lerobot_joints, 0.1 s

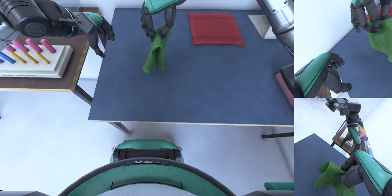R joints 78 36 -49 103 96 -80 -30, 488 -21 148, 0 11 -99, 1 99 11, 6, tips 14 28 124, 17 49 125, 3 49 126, -12 47 122, -28 80 109. L joints 56 60 -39 133 49 -72 43, 504 143 104, 14 -10 -98, -94 30 -16, 60, tips 15 -9 125, 21 -84 125, 4 -84 125, -12 -85 122, -27 -87 109. Torso joints 154. Base. Head 0 52. Camera 175 0 388, 41 0 -91, 0 -100 0
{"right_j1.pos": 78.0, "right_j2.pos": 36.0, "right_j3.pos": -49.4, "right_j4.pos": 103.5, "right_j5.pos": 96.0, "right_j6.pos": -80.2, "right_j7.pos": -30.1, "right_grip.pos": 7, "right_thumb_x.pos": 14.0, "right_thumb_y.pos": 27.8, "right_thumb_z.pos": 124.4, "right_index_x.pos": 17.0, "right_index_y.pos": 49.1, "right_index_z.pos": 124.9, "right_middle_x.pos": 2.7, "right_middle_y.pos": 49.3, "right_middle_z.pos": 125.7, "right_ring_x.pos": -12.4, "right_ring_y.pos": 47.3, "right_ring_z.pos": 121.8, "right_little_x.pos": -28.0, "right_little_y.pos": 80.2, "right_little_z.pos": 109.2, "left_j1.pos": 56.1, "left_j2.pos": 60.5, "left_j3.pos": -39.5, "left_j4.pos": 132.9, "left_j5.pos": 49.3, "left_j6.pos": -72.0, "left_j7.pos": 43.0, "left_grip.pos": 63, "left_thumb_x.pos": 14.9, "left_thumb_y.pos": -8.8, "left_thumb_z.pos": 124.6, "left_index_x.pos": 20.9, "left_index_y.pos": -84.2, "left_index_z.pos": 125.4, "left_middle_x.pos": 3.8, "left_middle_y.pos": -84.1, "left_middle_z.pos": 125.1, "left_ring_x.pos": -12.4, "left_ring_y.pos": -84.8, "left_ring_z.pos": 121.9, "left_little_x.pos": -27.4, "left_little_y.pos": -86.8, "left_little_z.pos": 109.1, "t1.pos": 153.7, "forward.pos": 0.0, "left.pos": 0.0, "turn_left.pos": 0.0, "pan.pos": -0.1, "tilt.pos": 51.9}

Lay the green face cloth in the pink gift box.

{"right_j1.pos": 77.5, "right_j2.pos": 37.8, "right_j3.pos": -46.6, "right_j4.pos": 105.4, "right_j5.pos": 98.7, "right_j6.pos": -80.3, "right_j7.pos": -29.7, "right_grip.pos": 0, "right_thumb_x.pos": 17.1, "right_thumb_y.pos": 52.1, "right_thumb_z.pos": 116.4, "right_index_x.pos": 19.2, "right_index_y.pos": 36.2, "right_index_z.pos": 119.9, "right_middle_x.pos": 4.2, "right_middle_y.pos": 42.1, "right_middle_z.pos": 121.7, "right_ring_x.pos": -12.2, "right_ring_y.pos": 46.8, "right_ring_z.pos": 121.2, "right_little_x.pos": -27.9, "right_little_y.pos": 79.0, "right_little_z.pos": 109.2, "left_j1.pos": 56.1, "left_j2.pos": 60.5, "left_j3.pos": -39.5, "left_j4.pos": 132.8, "left_j5.pos": 49.2, "left_j6.pos": -71.9, "left_j7.pos": 42.9, "left_grip.pos": 63, "left_thumb_x.pos": 15.1, "left_thumb_y.pos": -8.0, "left_thumb_z.pos": 124.2, "left_index_x.pos": 21.3, "left_index_y.pos": -83.6, "left_index_z.pos": 125.4, "left_middle_x.pos": 3.9, "left_middle_y.pos": -84.2, "left_middle_z.pos": 125.0, "left_ring_x.pos": -12.4, "left_ring_y.pos": -84.9, "left_ring_z.pos": 121.9, "left_little_x.pos": -27.5, "left_little_y.pos": -86.9, "left_little_z.pos": 109.1, "t1.pos": 153.6, "forward.pos": 0.0, "left.pos": 0.1, "turn_left.pos": 0.0, "pan.pos": -0.1, "tilt.pos": 51.9}
